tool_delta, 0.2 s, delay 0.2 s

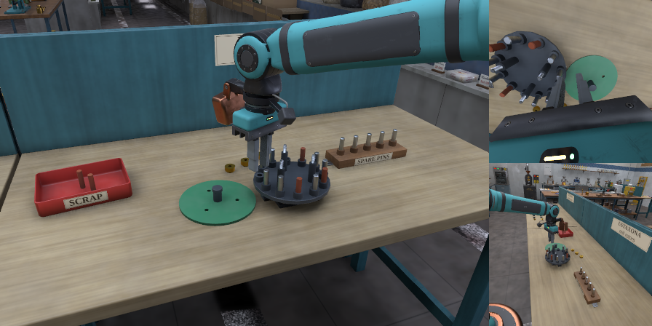R 32 378 693, -1 100 0, -72 -1 -69, 22. Base. Camera 1294, 0 48 88, 100 0 0

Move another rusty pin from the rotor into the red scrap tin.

R569448519501501499500 B500500500
